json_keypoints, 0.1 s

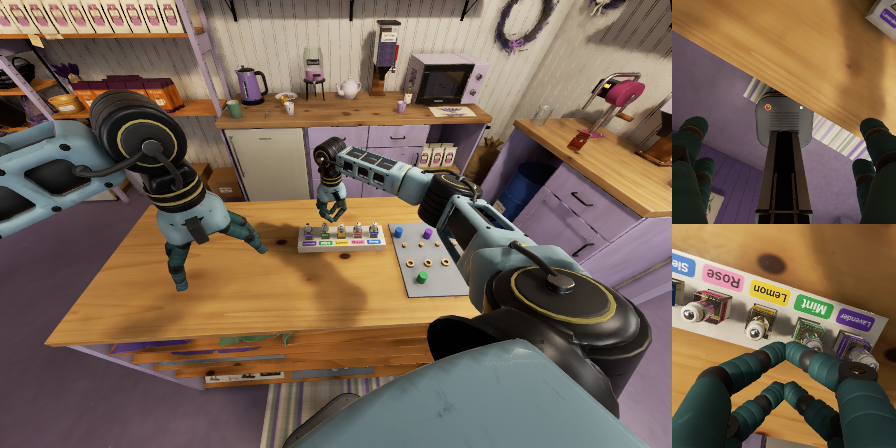R 560 -312 121, 0 0 -100, 23 97 0, 0, tips 19 -4 130, 19 7 131, -19 5 131, -19 -5 131. L 408 8 314, 0 0 -100, 0 -100 0, 112, tips 19 66 131, 19 -66 131, -19 -66 131, -19 66 131. Head -33 47. Camera 111 -37 637, 57 -37 -73, -54 -84 0
{"right": {"points": [560.4, -311.5, 241.0, 557.7, -321.4, 121.0, 562.2, -301.9, 121.0], "thumb": [18.7, -4.1, 130.0], "index": [18.6, 6.6, 130.5], "middle": [-18.6, 5.4, 130.7], "ring": [-18.6, -5.2, 130.8]}, "left": {"points": [407.4, 8.4, 433.8, 408.0, -57.4, 313.7, 407.9, 74.3, 313.8], "thumb": [18.6, 66.1, 131.0], "index": [18.6, -66.1, 131.0], "middle": [-18.6, -66.1, 131.0], "ring": [-18.6, 66.1, 131.0]}, "head": [-0.575, 0.821]}

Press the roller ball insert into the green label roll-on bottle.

{"right": {"points": [575.7, -286.3, 238.9, 573.4, -296.4, 118.9, 577.2, -276.8, 118.9], "thumb": [18.8, 26.9, 105.0], "index": [18.6, -37.4, 87.5], "middle": [-18.6, -38.6, 85.7], "ring": [-18.6, 38.8, 85.8]}, "left": {"points": [408.9, 8.1, 432.8, 409.4, -57.7, 312.7, 409.1, 74.0, 312.8]}}
